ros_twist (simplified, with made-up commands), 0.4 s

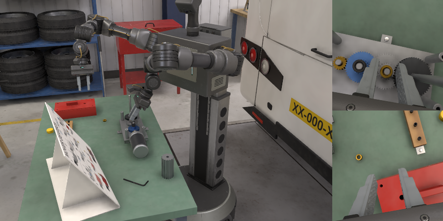R 520 -331 1006, 23 35 -91, 84 -54 0, 33. L 440 -42 918, 45 -26 -85, -50 -86 0, 27. Base. Camera 1262 1070 1633, -62 -65 -45, -72 69 -1

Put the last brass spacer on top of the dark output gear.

right_twist: {linear: {x: -0.012, y: 0.037, z: -0.007}, angular: {x: 0.04, y: 0.00, z: 0.02}}
right_gripper: {position: 0.033}
left_twist: {linear: {x: 0.016, y: 0.055, z: 0.047}, angular: {x: 0.00, y: 0.00, z: 0.00}}
left_gripper: {position: 0.027}
cmd_vel: {linear: {x: 0.000, y: 0.000}, angular: {z: 0.000}}
